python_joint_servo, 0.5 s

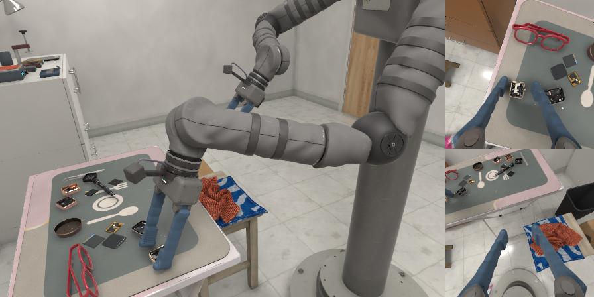R joints 62 22 -100 111 43 -85 -74, 503 41 793, 60 25 -76, 38 -93 0, 56. L joints 20 15 4 84 148 99 2, 600 444 722, 34 28 -90, 63 -77 0, 56. Camera 416 857 1128, 10 -90 -43, -100 -8 -6
right.servo_j([1.088, 0.379, -1.740, 1.933, 0.752, -1.483, -1.294])
right.gripper.move(0.056)
left.servo_j([0.342, 0.255, 0.073, 1.458, 2.589, 1.728, 0.040])
left.gripper.move(0.056)

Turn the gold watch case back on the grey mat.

left.servo_j([0.338, 0.269, 0.071, 1.506, 2.586, 1.787, 0.018])
left.gripper.move(0.057)
